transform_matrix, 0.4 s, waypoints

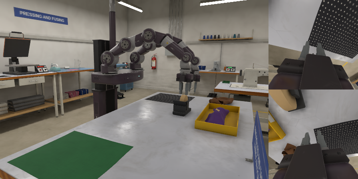R 560 -55 950, -1 -1 -100, -100 6 1, 28. L 548 204 922, -5 -3 -100, -98 -17 5, 28. Base. Camera 910 -1234 1195, -52 84 -19, 85 52 0
right matrix: -0.063 -0.998 -0.014 0.560 -0.998 0.063 -0.010 -0.055 0.011 0.013 -1.000 0.950; gripper: 0.028
left matrix: 0.173 -0.984 -0.048 0.548 -0.985 -0.172 -0.031 0.204 0.022 0.053 -0.998 0.922; gripper: 0.028
base: 0.000 0.000 0.000

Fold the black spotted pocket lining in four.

right matrix: -0.038 -0.999 -0.036 0.557 -0.999 0.038 -0.002 -0.014 0.004 0.036 -0.999 0.906
left matrix: -0.006 -1.000 -0.031 0.559 -1.000 0.006 -0.007 0.199 0.007 0.031 -0.999 0.902
